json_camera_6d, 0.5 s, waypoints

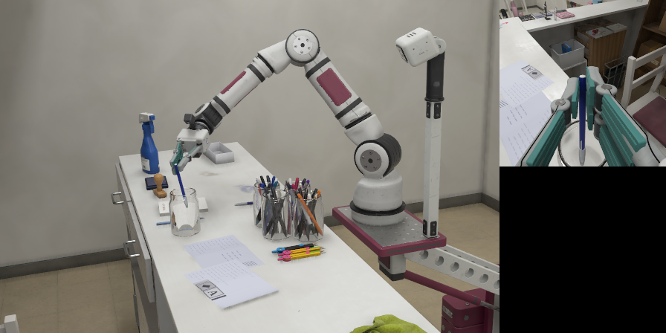R -195 -4 1810, -28 59 -76, -95 -5 32, 7. Camera 727, -5 -95 -30
{"arm": {"position": [-0.195, -0.004, 1.810], "rotation": [-0.151, -0.809, -0.568, -0.947, -0.046, 0.317], "gripper": 0.007}}

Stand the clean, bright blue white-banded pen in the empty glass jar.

{"arm": {"position": [-0.187, 0.047, 1.838], "rotation": [-0.133, -0.848, -0.513, -0.948, -0.041, 0.314], "gripper": 0.000}}
